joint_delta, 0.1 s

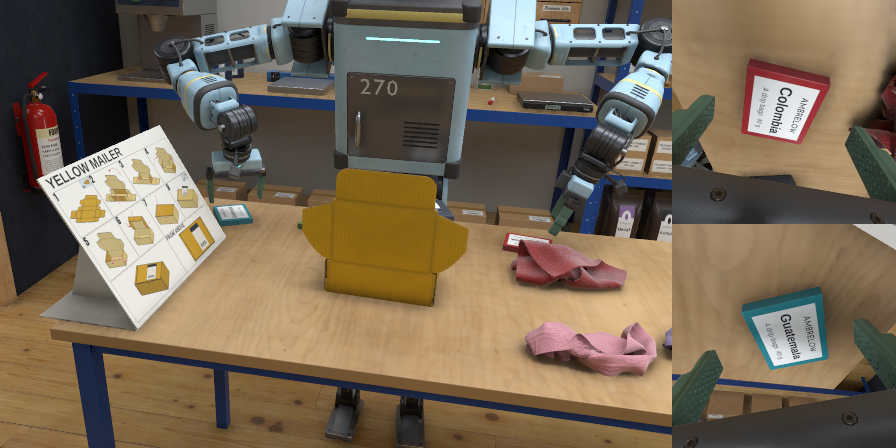R joints 69 75 -84 127 74 -90 -156, 251 -377 82, -30 -15 -94, 49 -87 -1, 110. L joints 53 99 -80 128 93 -47 -80, 214 394 80, -7 -34 -94, 98 -18 0, 110. Torso joints 484. Base. Camera 1558 99 571, -91 -15 -38, -18 98 3

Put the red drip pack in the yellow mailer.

R500499500499500500500500 L486475491507454516544500 B500500500
